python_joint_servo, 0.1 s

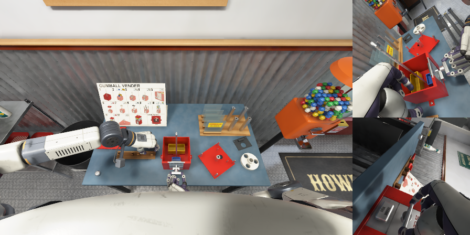R joints 17 25 -108 84 -82 -59 44, 288 -1 87, 94 -1 -34, 2 100 1, 30, tips 15 17 124, 15 78 125, 7 45 62, -10 43 56, -22 41 51. L joints 42 57 -81 119 61 -39 -15, 361 120 231, 0 -1 -100, -25 97 -1, 21, tips 15 -21 124, 15 -72 126, 6 -43 74, -10 -40 66, -21 -39 59. Torso joints 946. Base. Head 0 56. Camera 121 0 865, 56 0 -83, 0 -100 0
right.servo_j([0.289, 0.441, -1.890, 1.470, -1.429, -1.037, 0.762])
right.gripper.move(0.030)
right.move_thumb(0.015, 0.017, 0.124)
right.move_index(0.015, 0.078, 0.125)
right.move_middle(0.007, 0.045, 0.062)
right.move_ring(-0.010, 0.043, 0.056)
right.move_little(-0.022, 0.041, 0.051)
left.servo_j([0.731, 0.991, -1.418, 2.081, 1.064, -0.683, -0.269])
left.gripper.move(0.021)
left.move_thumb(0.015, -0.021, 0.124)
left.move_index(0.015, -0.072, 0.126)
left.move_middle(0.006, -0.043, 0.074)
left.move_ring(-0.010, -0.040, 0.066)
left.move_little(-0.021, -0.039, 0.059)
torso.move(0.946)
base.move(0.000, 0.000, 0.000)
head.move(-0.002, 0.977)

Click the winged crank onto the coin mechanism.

right.servo_j([0.292, 0.443, -1.888, 1.475, -1.425, -1.034, 0.760])
right.gripper.move(0.014)
right.move_thumb(0.016, 0.037, 0.120)
right.move_index(0.017, 0.057, 0.121)
right.move_ring(-0.011, 0.043, 0.055)
left.move_thumb(0.015, -0.020, 0.124)
left.move_index(0.014, -0.072, 0.126)
left.move_middle(0.006, -0.044, 0.074)
head.move(-0.003, 0.977)
